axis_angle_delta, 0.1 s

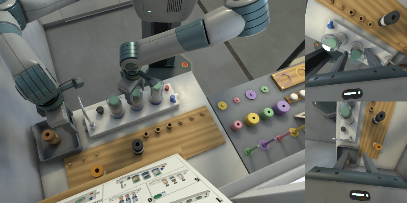R 671 -320 241, 0 0 -100, 92 38 0, 55. L 512 -117 137, -1 0 -100, 86 -51 0, 68. Base. Camera 933 -56 964, -43 1 -90, -1 100 1

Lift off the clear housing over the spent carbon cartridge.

right position: 0.0 0.0 0.0; rotation: -0.85 0.53 0.02 0.1
left position: 0.0 0.1 0.0; rotation: 0.00 0.00 -1.00 37.1; gripper: 7.3
base: 0.0 0.0 0.0
